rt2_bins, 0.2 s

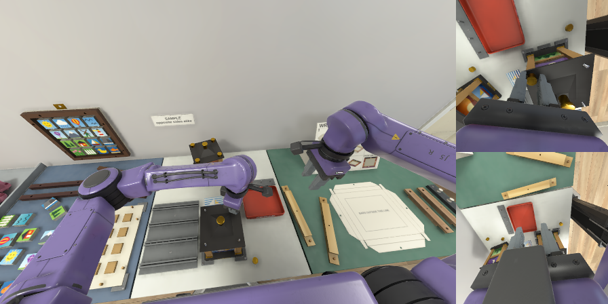R 350 -290 302, 1 0 -100, -100 1 -1, 38. L 344 -58 182, 0 0 -100, -90 44 0, 25. Base. Camera 129 -9 703, 67 -8 -74, -11 -99 0

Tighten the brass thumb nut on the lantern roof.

0 128 128 128 128 128 128 153 128 129 128 128 128 173 187 128 128 128
